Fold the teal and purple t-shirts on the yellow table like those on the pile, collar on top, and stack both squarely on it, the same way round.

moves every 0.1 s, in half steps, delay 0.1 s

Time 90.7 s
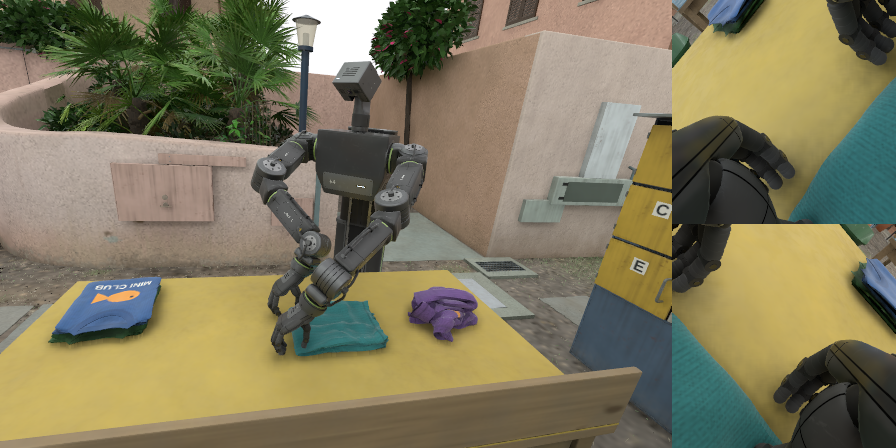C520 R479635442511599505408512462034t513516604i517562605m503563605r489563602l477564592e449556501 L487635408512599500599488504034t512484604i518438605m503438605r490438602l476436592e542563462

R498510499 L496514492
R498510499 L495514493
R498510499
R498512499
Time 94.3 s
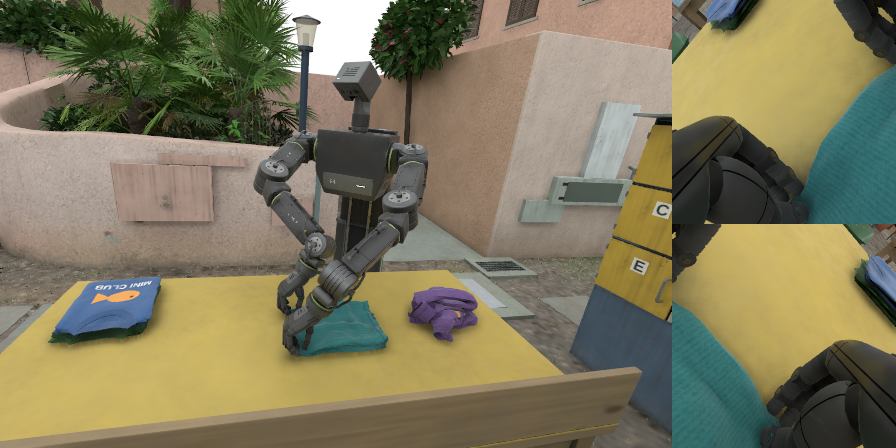C520 R482636443511599504408512462007t513529604i518550606m503548605r489543603l476544592e451557501 L491636408512599500599488505004t513470605i518455606m503453606r490457602l476456592e547564461

R500508500501500498500t500505500i499491498m500494499 L498512493t499493499m500507499
R500510500t500501500m500493499 L498512493t499492499m500507499
Ri499492498m500493499 Lt501477491i498511495m501508496
Rm500493499 Lt504461479i496520490m502512493
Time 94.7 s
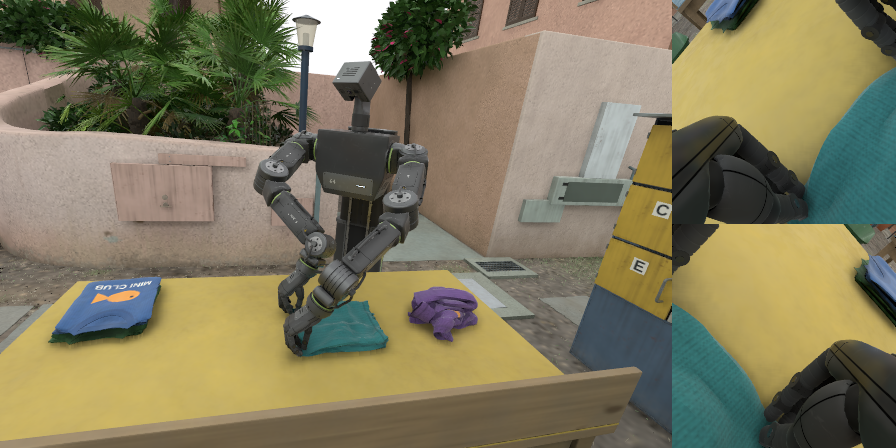C520 R482636443511599504408512462003t513528605i518543606m503544607r489538603l476540592e451557501 L491636408512599500599488505000t513466606i519460605m503459607r490461602l476460592e548564460

R500510500t501516495i499493497m501496497 Lt507453467i495525485m502515490
Rt503533485i498485493m501492494 Lt508461471i495523486
Rt506545472i498478487m502487491 Lt508465473i496522486
Rt507540471i498478487 Lt508469475m502512493
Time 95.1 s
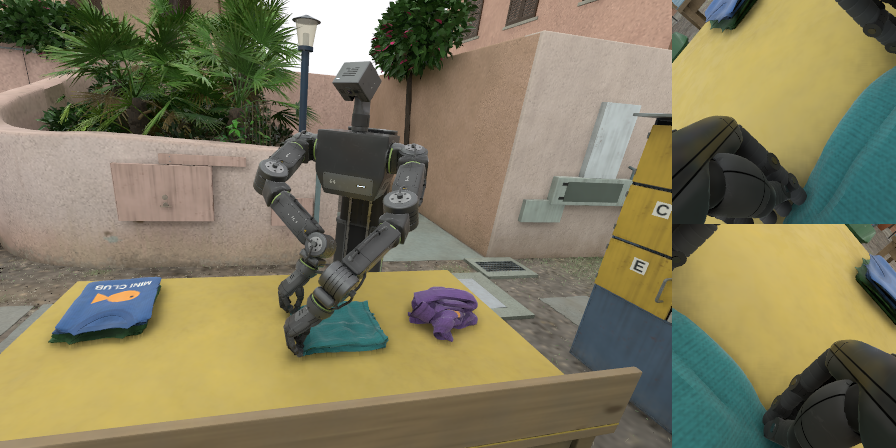C520 R482636443511599505408512462000t511541602i518539604m503540604r489538602l476540592e451557501 L492636408512599500599488504000t511452600i518463604m503462605r490461602l476460592e548564460

Rt508533475i497479487 Lt508470476
hold
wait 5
Rt508529477
Rt508528478
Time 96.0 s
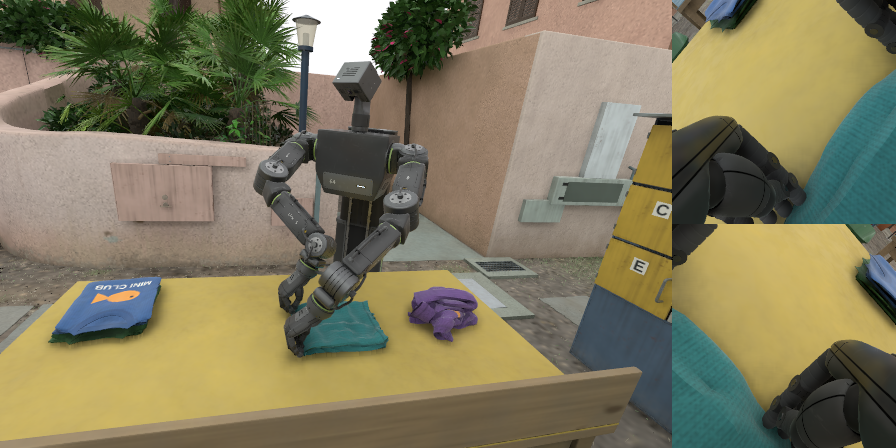C520 R482636443511599505408512462000t511546600i518538604m503540604r489538602l476540592e451557501 L492636408511599500599489504000t511451600i518463604m503463604r490461602l476460592e548564460

hold
hold
Lt508473478m501506496
hold
Lt508473478
hold
hold
Rt508526479
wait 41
R488500495 L484500494501500498500
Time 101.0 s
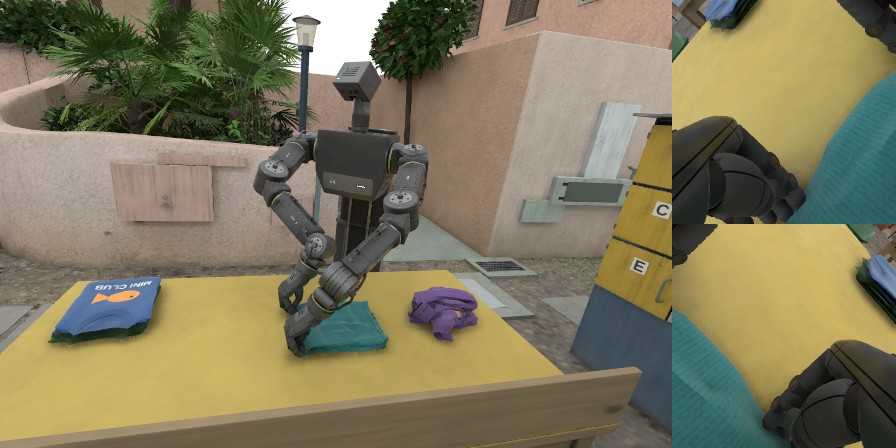C520 R482636443511599505408512462000t511548599i517537603m503540604r489538602l476540592e451557501 L492637408511599500599489504000t511449599i518464603m504467602r490461602l476460592e548564460

R479494493e497504503 L475492492
R478484492e493496502 L474480494503500497500
R484472494500500497500e495482496 L480470496501500496500
R491464495e499466492 L490464497
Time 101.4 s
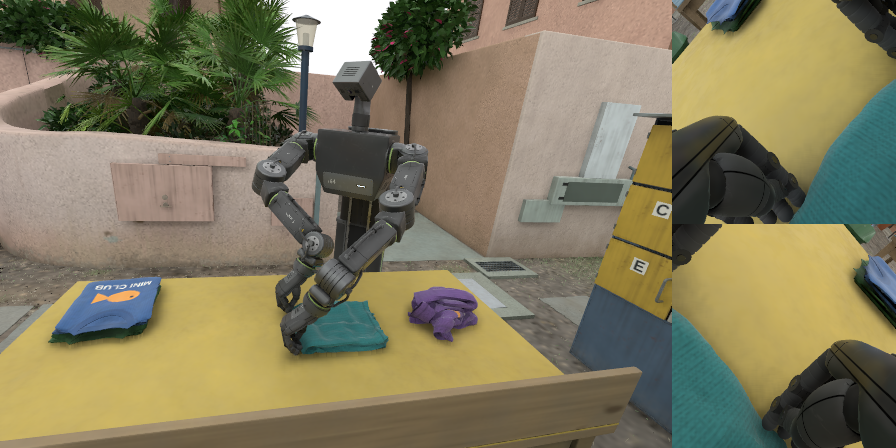C520 R480635443511599505408512463000t511548599i517537603m502540604r489538602l476540592e450558501 L489634408512599501599488504000t511449599i518464603m504467602r490461602l476460592e545563461

R498460496e499460492 L495462496
R498470499501500498500e505470491 L498474496
R498484499 L495486496501500498500
Ri498482489m502490494r500503500l500501500 Lt502509505i500498501m499494503r500499500
